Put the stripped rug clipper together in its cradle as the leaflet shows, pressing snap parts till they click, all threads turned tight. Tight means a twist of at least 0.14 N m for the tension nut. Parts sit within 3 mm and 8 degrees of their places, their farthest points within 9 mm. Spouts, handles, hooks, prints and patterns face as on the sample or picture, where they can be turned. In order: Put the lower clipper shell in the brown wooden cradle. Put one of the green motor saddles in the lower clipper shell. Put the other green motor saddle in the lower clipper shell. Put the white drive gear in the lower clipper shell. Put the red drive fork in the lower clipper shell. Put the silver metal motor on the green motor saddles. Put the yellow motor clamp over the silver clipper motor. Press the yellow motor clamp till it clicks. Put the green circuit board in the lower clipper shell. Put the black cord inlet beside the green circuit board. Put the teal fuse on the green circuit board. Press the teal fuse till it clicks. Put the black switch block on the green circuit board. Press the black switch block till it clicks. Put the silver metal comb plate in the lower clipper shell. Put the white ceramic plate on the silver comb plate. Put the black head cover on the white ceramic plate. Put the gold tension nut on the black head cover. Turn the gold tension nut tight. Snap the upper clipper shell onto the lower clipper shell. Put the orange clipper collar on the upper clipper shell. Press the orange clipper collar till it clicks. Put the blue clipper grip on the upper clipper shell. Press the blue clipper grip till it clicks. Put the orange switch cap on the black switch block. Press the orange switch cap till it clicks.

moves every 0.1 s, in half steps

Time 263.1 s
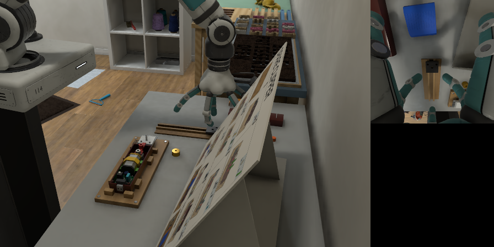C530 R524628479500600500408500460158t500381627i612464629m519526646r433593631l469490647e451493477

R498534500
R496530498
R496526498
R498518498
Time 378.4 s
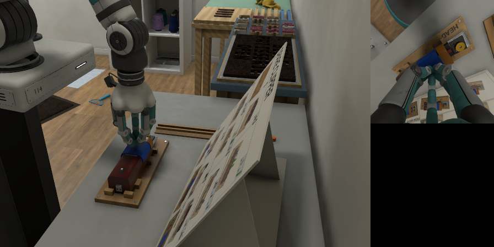C530 R471619439500600500598500478006t500490647i512496648m507509647r493509647l487496648e417474464

hold
R496510500l503501499
R494522500
R494524500
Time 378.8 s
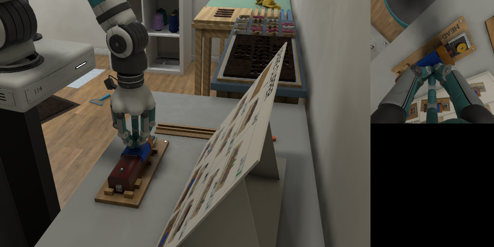C530 R471622439500600500598500478006t500490647i512496648m507509647r493509647l487496648e419475463

R496520500
R496518500i496501498l504502498
R496524500i494501498l506502497
R496528500i492502497l508503497
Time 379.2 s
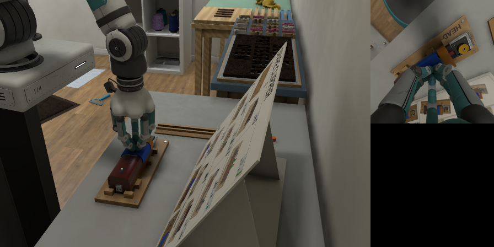C530 R471623439500600499598500478006t500490647i511496647m507509647r493509647l488496647e420475462

R496530500i491502496m498498499l510504496
R496532500i490502496m498497498l512505495
Ri489502495m497496498l513505495
hold
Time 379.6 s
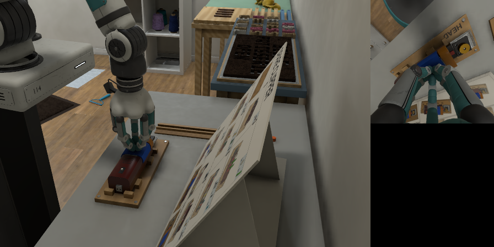C530 R471623439500600499598500478006t500490647i510497647m507509647r494509647l490497647e420476462

hold
R498516504
R498500504
R498486504i500500499m499499499l500500499
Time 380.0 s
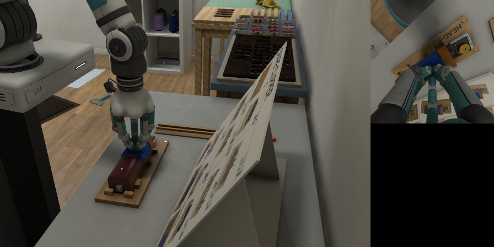C530 R471622439500600499598500478007t500489647i510497647m506509647r493510648l491497648e419475463

R498474502l499499498
R498478500l500500498
hold
Rl502501499
hold
